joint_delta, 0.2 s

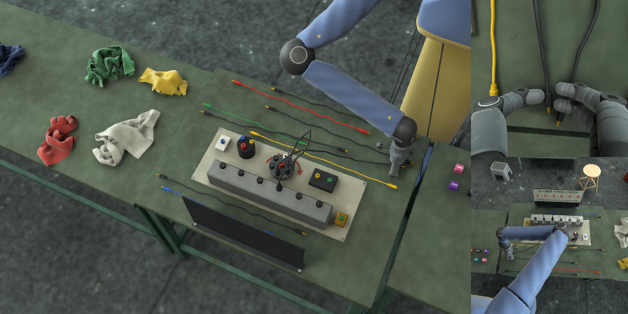R joints 72 28 -109 114 -68 -22 -18, 511 -46 867, -7 5 -100, -98 -20 5, 17, tips 0 -20 159, 15 19 160, -15 18 160. Torso joints 931. Base. Camera 1499 -17 2623, -36 -31 -88, -50 86 -9

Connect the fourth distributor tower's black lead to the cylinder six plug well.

R500500500500500500500501t500500499i500500500m500501500 B500500500
